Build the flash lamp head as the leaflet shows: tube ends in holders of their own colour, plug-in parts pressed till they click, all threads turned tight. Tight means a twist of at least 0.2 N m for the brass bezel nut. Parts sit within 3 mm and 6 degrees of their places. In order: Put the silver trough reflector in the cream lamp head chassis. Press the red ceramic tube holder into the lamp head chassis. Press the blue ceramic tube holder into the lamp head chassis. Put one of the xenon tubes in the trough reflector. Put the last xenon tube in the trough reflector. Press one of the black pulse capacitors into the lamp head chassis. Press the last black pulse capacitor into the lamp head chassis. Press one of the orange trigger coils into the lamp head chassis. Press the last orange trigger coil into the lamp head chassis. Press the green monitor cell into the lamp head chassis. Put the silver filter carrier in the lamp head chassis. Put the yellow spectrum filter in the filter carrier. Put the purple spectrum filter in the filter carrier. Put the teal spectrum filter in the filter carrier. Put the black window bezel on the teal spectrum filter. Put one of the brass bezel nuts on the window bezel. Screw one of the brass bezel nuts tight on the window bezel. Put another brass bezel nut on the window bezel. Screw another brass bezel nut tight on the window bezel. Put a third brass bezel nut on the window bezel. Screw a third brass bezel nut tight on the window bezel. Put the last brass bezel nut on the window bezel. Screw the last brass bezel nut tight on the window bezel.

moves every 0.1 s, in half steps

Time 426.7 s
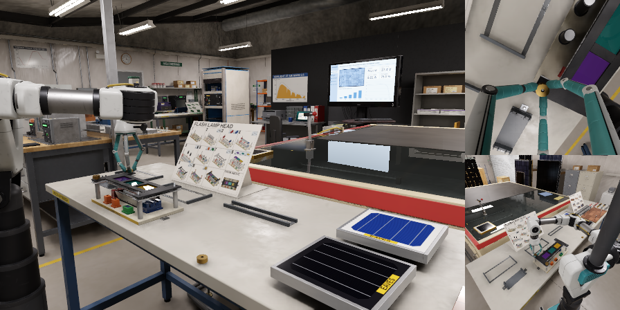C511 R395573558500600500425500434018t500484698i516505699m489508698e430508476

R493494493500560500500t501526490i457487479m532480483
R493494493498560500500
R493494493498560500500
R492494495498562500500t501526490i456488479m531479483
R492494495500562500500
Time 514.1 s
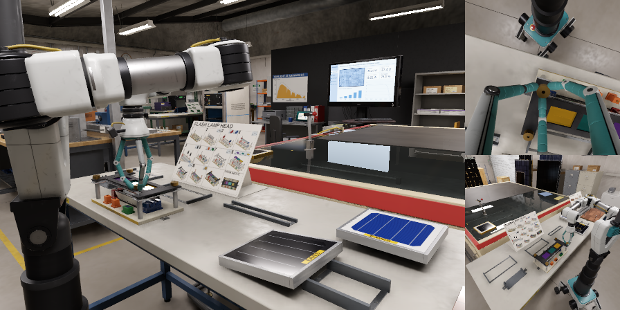C511 R427569481499600500446500584020t500485699i515509699m485508699e496488425

R498510502
R498510502
R498510502
hold
hold
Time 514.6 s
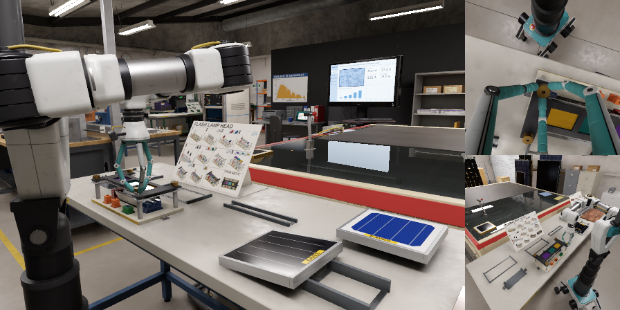C511 R427571481499600500446500584020t500485699i515509699m485508699e496490425

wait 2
R496502502
R496506502
R496510502
R496510502498508498500
R498506502498546500500
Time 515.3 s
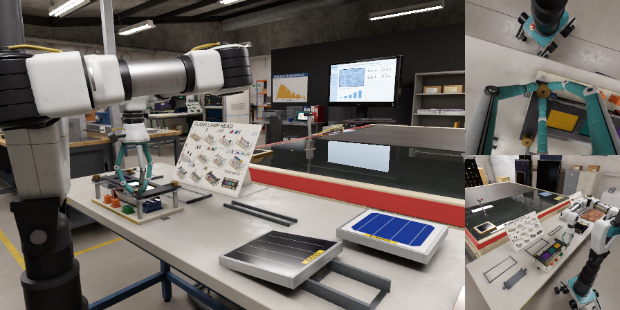C511 R427573481500600500447500585020t500485699i515509699m485509699e495490426

R498502502500592500500
R498500502500626500500
R498500502500644500500
R498500502500648500500
R498500502500650500500i487496496m508495498e498474496
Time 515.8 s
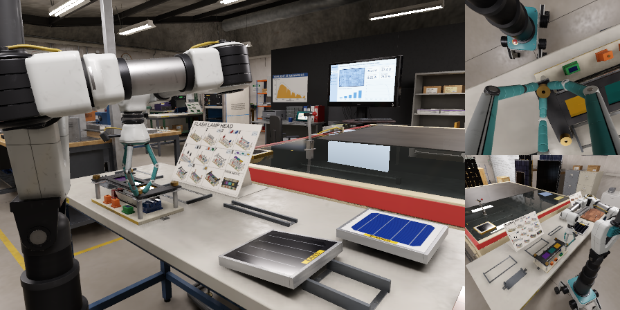C511 R426573481499600500511500599020t500485699i516508699m486509699e495489426

R498500502500652498500
R498500502500652498500
R500500502500652500500
R500500502500652500500
R500500500500652500500
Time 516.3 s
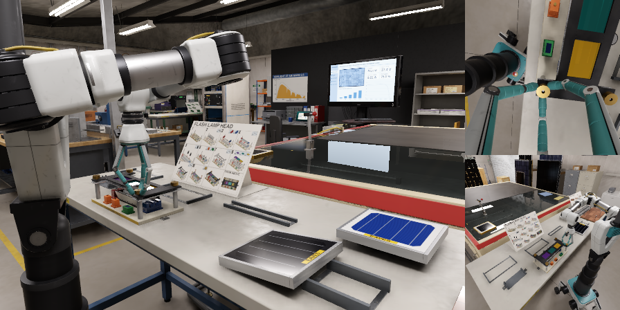C511 R426573481499600500595501531020t500484699i515508699m486508699e494484426

R500500500500652500500
R500500500500650500500
R500500500500650500500e494472497
R500500500500650500500
R500500498500652498500
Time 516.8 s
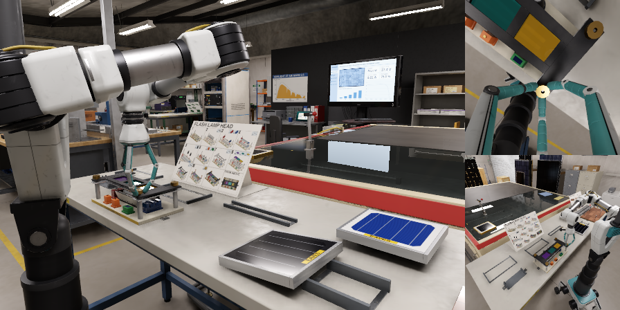C511 R426573481499600501575501434020t500484699i515508699m486508699e493479426

R500500498500652498500
R500500498500652500500e488466501
R500500498500652500500
R500500498500652500500
R498500498500652500500
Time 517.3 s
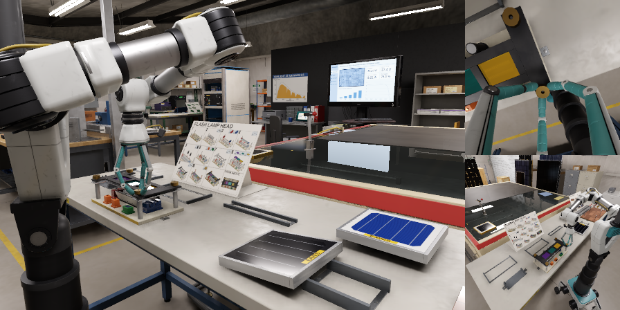C511 R426573482500600501480501402020t500484699i514508699m485508699e491472426

R498500498500650500500e484460500
R498500498500650500500
R498500498500650500500
R496500498500652500500
R496500498500652502500
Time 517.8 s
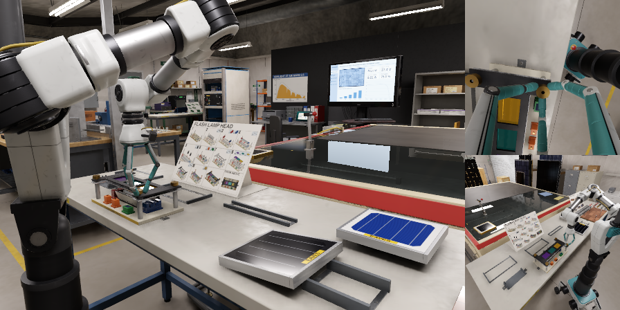C511 R427573481501600500406501467020t500484699i514508699m485508699e487464427

R496500500500652502500
R496500500500644502500t500505498i492496497m507496498e470452503
R498500500500604500500t500502499i497499499m502499499
R498500500500560500500t500499500i501500500m499500500
Rt500499500i501501500m499501500
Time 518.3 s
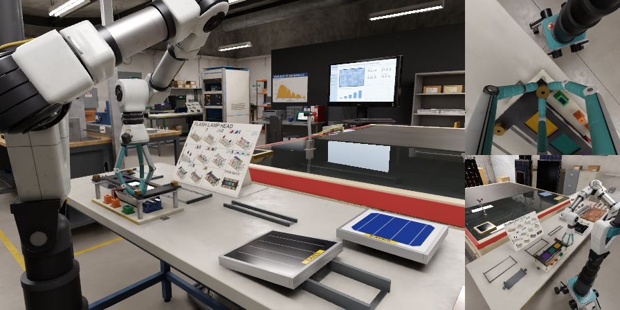C511 R426573481500600500412500547021t500484699i515508699m484508699e482456427

Rt500498500i502501500m499501500
Rt500497500i502502500m498501500
Rt500495500i504502500m496502500
Ri503502500m497502500
Rt500497500m499501500
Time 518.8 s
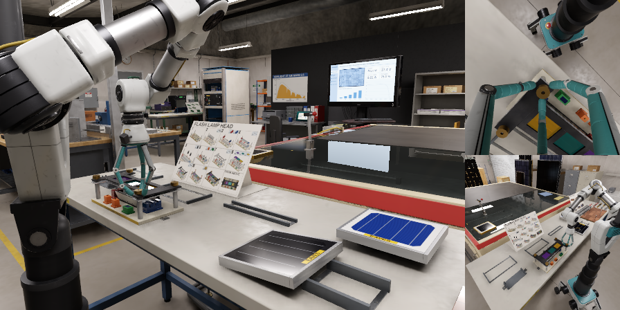C511 R427573481500600500415500552032t500478699i519511699m480511700e481455427

hold
hold
hold
R496498502500454500500
R496498502500410500500
R498498502500372500500
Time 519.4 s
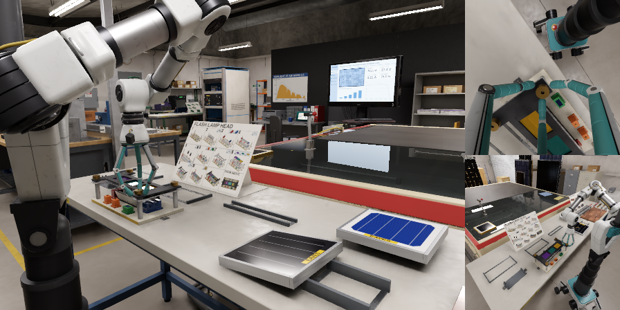C511 R426573481500600500404500527033t500477699i519511699m480511700e483457427

R498500500500358498500
R498500500500354498500
R496500500500352498500
R498498502500352500500
R498498502500352500500
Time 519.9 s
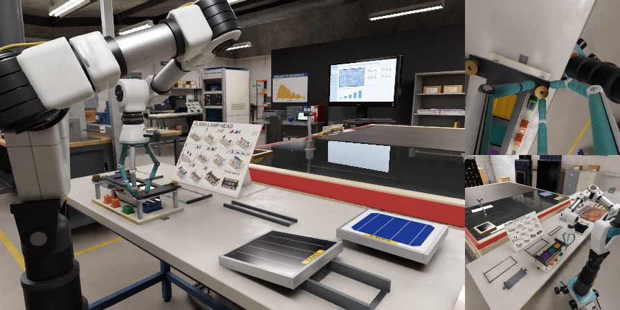C511 R426573481500600500426500433033t500477699i519511699m480511700e488467427

R498498502500352498500
R498500500500352498500
R498500502500352498500
R498498502500352500500
R498498502500352500500e510530497
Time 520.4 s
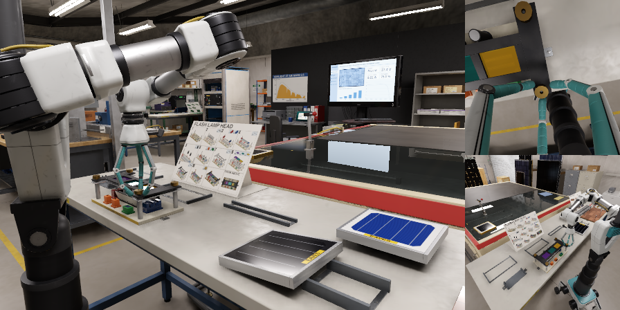C511 R427573481500600501518501402033t500477699i519511699m480511700e492475426

R496498500500352500500
R496500500500352498500
R496500500500352498500
R498500502500350500500
R498498502498350500500
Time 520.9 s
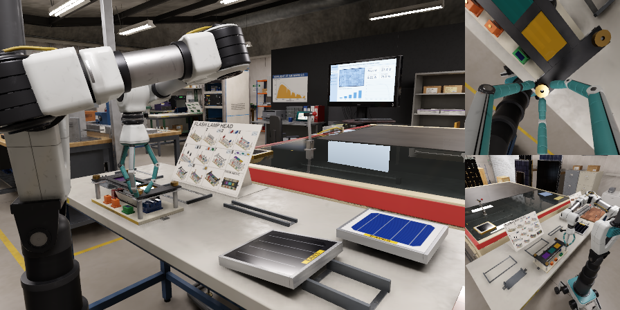C511 R426573481500600501593501464033t500477699i519511699m480511700e494481426

R498498502498352500500
R498500502500352500500e504518498
R498500502500352500500
R498500502500352500500
R498498500500352500500
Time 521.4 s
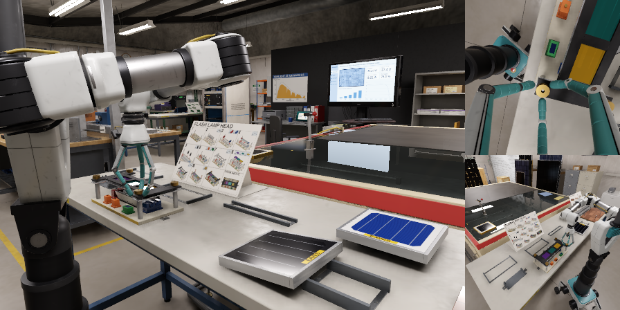C511 R427573481499600500579500561033t500477699i519511699m480511700e495485426

R496498502500352500500
R498498502500352500500
R498498502500350500500
R498500502500352500500e502510500
R498500500500358498500
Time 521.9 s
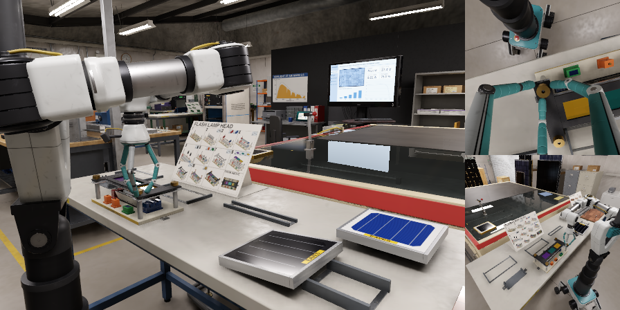C511 R427573481499600500489500599033t500477699i519511699m480511700e495490426

R496500500500398498500
R496500500500440500500
hold
R498498502t500502500i499499500m503499500
Rt500504500i497498500m505498500
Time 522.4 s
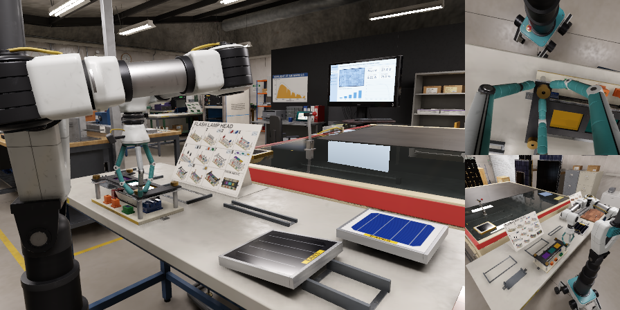C511 R426573481499600500455500589031t500478699i519511699m481511700e495490426

Rt500504500m505498500
Rt500504500i497498500m503498500
Rt500501500i499500500m502499499
Rt500506498i492495497m510494496
Rt500513495i483490493m519489492
Rt500518493i476486490m526485489
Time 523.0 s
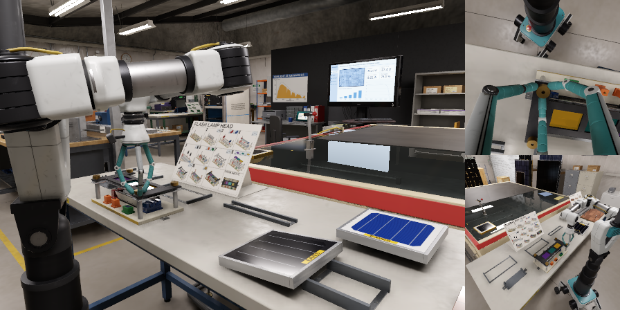C511 R426573481499600500455500589020t500485698i515508698m485508699e495490426

Rt500510497i484491494m518490493
Rt500510497i483490494m519491493
hold
Rt500511496i482490493m520490492
Rt500510497i483491494m519491493
Rm518492493
Ri484491494
R496498500500524498500
R498498500500568498500t500509497
R496498500500610500500
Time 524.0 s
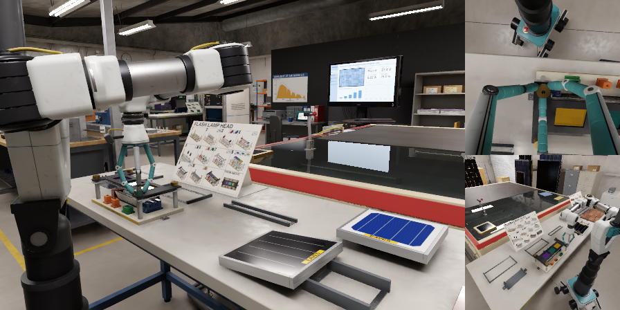C511 R427573481500600500473500596019t500485698i516508698m487508699e495490426

R496498500500634500500i483492494
R498498500500644500500
R498498502500646500500t500510497i482492493m517490493
R498498502500648500500t500511497i480492493m518489493
R498498502500648500500t500513495i477491491m520488491e498482498
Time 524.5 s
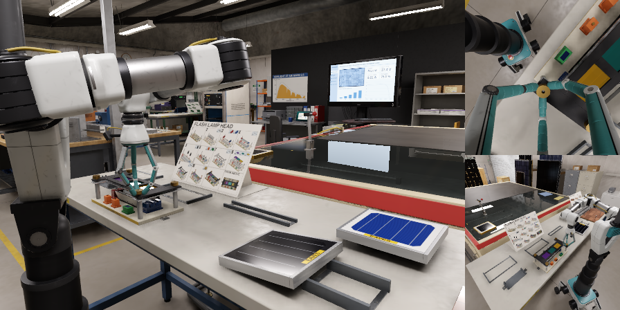C511 R426573481500600500565500576019t500485698i516507698m487508699e495488426

R498498502500650500500t500510497i481493494m516491494
R498498502500650500500t500512496i479492492m518490492
R500498502500650500500t500514495i477491491m521489491
R500498500500648500500t500516495i474490490m523487490e496472496
R500498500500648500500t500516494
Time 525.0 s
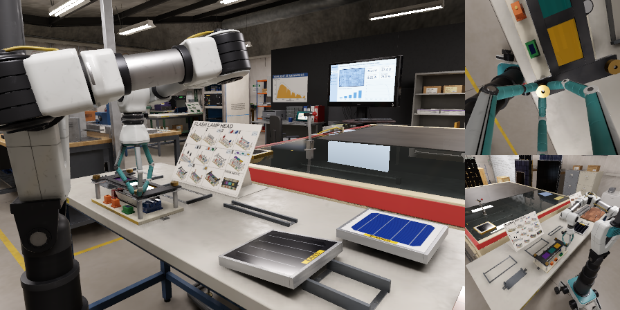C511 R426573481499600500599501483019t500485698i515507698m487507699e494484426

R500498500500648498500
R500498500500648498500i475490490m523488490
R500498500500650500500
R500496500500650500500
R500496500500650500500
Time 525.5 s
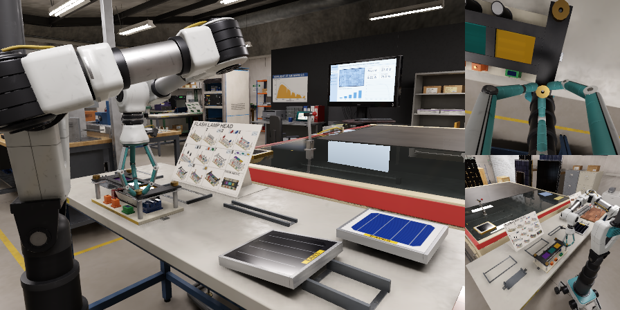C511 R426573481500600501537501407019t500484698i515507698m486506699e493478426

R500498498500648500500t500517494i475489489m525489489e488462499
R500496498500648500500
R500496498500648500500
R500496498500648500500
R500496498498650500500
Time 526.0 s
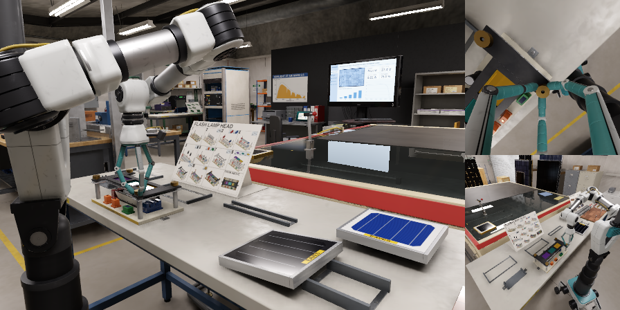C511 R426573482500600501449500414019t500485698i515507698m486507699e490471427

R500496498498650500500
R500496498498650500500
R498496496500648500500
R498496496500648500500i474488489m526487489
R498496496500648500500
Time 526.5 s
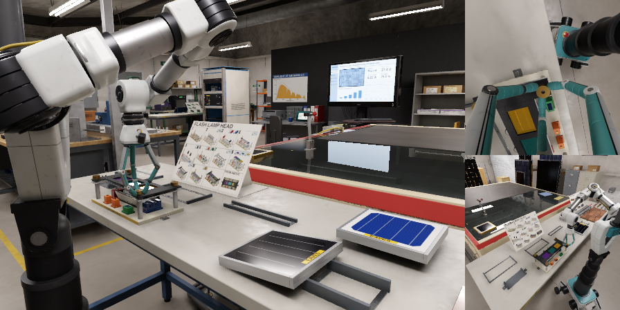C511 R426573482500600500400500509018t500485698i515508698m486507699e486463427

R498496498500624500500t500508497i486494495m514493495
R498496498500580500500t500501500i500500501m501500500
R496496498500540500500t500499500i501500500m499500500
Rt500498500i501501500m499501500
Ri501501499m499500499
